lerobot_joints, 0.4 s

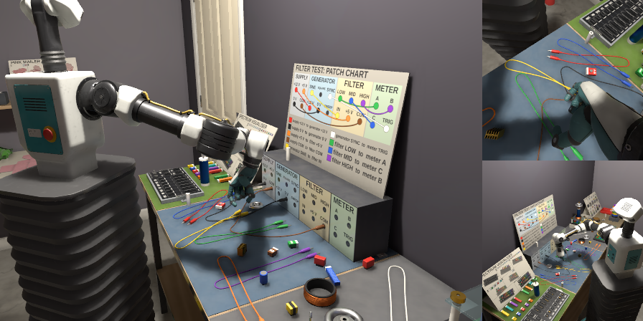R joints -17 74 105 88 -85 -46, 242 -475 89, -48 -28 -83, 31 83 -46, 38, tips 16 11 113, 15 83 114, 6 43 74, -10 40 66, -21 39 59. Torso joints 446. Base. Camera -836 -903 637, 88 35 -32, 36 -93 -3
{"j1.pos": -16.7, "j2.pos": 73.7, "j3.pos": 105.1, "j4.pos": 88.0, "j5.pos": -85.4, "j6.pos": -46.0, "grip.pos": 39, "thumb_x.pos": 15.5, "thumb_y.pos": 10.5, "thumb_z.pos": 113.1, "index_x.pos": 15.2, "index_y.pos": 83.0, "index_z.pos": 114.3, "middle_x.pos": 6.4, "middle_y.pos": 43.3, "middle_z.pos": 73.9, "ring_x.pos": -9.8, "ring_y.pos": 40.1, "ring_z.pos": 65.8, "little_x.pos": -21.0, "little_y.pos": 38.7, "little_z.pos": 59.4, "t1.pos": 445.7, "forward.pos": 0.0, "left.pos": 0.0, "turn_left.pos": 0.0}

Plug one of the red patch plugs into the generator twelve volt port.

{"j1.pos": -14.2, "j2.pos": 70.8, "j3.pos": 106.5, "j4.pos": 95.7, "j5.pos": -95.8, "j6.pos": -69.5, "grip.pos": 39, "thumb_x.pos": 15.4, "thumb_y.pos": 10.5, "thumb_z.pos": 113.1, "index_x.pos": 15.2, "index_y.pos": 83.0, "index_z.pos": 114.4, "middle_x.pos": 6.4, "middle_y.pos": 43.3, "middle_z.pos": 74.0, "ring_x.pos": -9.9, "ring_y.pos": 40.1, "ring_z.pos": 66.0, "little_x.pos": -20.7, "little_y.pos": 38.5, "little_z.pos": 58.9, "t1.pos": 445.7, "forward.pos": 0.0, "left.pos": 0.0, "turn_left.pos": 0.0}
